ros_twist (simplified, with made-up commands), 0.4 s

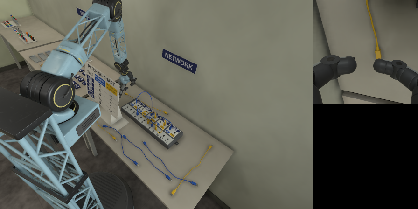R 773 102 109, 27 -3 -96, -88 41 -26, 25, tips 0 -26 157, 30 123 158, 0 22 159, -30 121 161. Base. Camera -250 -558 1050, 68 26 -69, 41 -91 6

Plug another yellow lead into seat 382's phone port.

twist: {linear: {x: 0.008, y: 0.035, z: -0.046}, angular: {x: 0.10, y: 0.24, z: 0.35}}
gripper: {position: 0.027}
thumb: {thumb_x: 0.000, thumb_y: 0.003, thumb_z: 0.001}
index: {index_x: 0.000, index_y: 0.000, index_z: 0.000}
middle: {middle_x: 0.000, middle_y: 0.000, middle_z: 0.000}
ring: {ring_x: 0.000, ring_y: 0.001, ring_z: -0.001}
cmd_vel: {linear: {x: 0.000, y: 0.000}, angular: {z: 0.000}}
